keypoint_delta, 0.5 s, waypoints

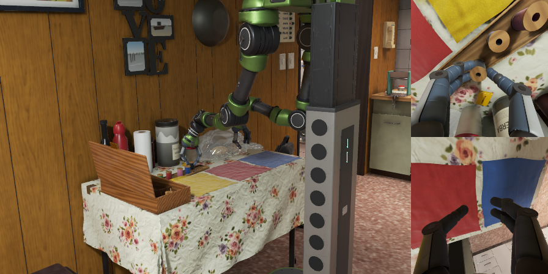R 181 529 2147, 22 95 22, 66 -31 68, 39, tips 0 -29 145, 12 27 147, -12 27 147. L -92 600 2067, 0 100 0, -100 0 -8, 20, tips 0 20 145, 12 -16 146, -12 -19 147. Base. Camera 647, -1 22 98, 100 3 0

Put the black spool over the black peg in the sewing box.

R501500499496502499501498506t500500500i500500500m500500500 L492426470514500499485500497t500492498i500507498m500508497
